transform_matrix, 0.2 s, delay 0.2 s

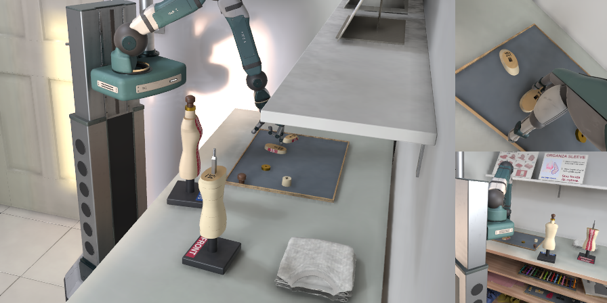R 400 359 48, -31 -4 -95, 84 46 -30, 67, tips 15 -9 124, 15 103 125, 6 43 75. Base. Camera 1542 -1178 861, -60 68 -42, 74 67 3
matrix: -0.445 0.838 -0.315 0.400 0.889 0.456 -0.042 0.359 0.109 -0.298 -0.948 0.048; gripper: 0.067; thumb: 0.015 -0.009 0.124; index: 0.015 0.103 0.125; middle: 0.006 0.043 0.075
base: 0.000 0.000 0.000

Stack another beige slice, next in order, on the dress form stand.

matrix: -0.166 0.962 -0.216 0.418 0.933 0.224 0.280 0.356 0.318 -0.155 -0.935 0.046; index: 0.016 0.102 0.125; middle: 0.006 0.043 0.074
